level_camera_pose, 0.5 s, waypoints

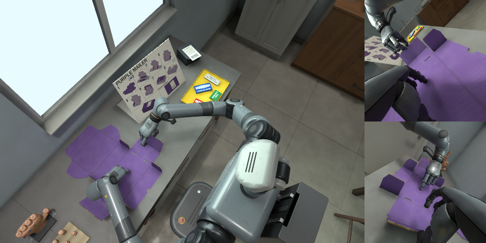R -103 1164 455, -2 99 -14, -71 -12 -69, 32, tips 17 13 110, 27 79 111, 6 44 75, -13 40 67. L -241 1215 262, -7 99 9, -54 3 -84, 64, tips 17 10 122, 28 -97 126, 6 -44 75, -13 -40 67. Camera 1232, 6 90 44, 100 -6 0
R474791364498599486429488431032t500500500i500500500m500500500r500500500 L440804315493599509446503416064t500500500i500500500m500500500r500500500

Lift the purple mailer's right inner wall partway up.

R479798370497599485429487431031t501502501m500500499 L440808315493599507446502416049t502496500i500507502
